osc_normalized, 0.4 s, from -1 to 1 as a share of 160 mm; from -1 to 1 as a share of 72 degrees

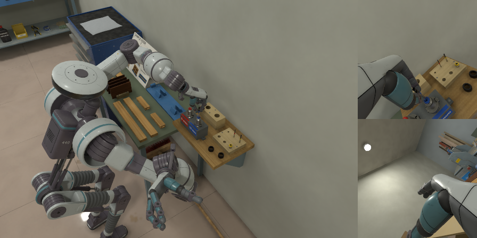R 109 -775 450, 2 -99 16, -97 2 23, 119, tips 21 -14 152, 30 130 154, 6 130 154. L 658 -267 191, 7 -3 -100, -93 36 -8, 0, tips 21 -45 153, 24 -70 155, 9 -56 79. Camera -142 -1095 1217, 45 57 -69, 78 -63 -1

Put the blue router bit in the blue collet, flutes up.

[0.000, 0.000, 0.000, 0.000, 0.000, 0.000, -1.00, 0.000, 0.000, 0.000, 0.000, 0.000, 0.000, 0.000, 0.000, 0.000, 0.003, 0.005, -0.063, 0.000, 0.000, 0.000, 1.00, 0.000, 0.000, 0.000, 0.000, 0.000, 0.000, 0.000, 0.000, 0.000]
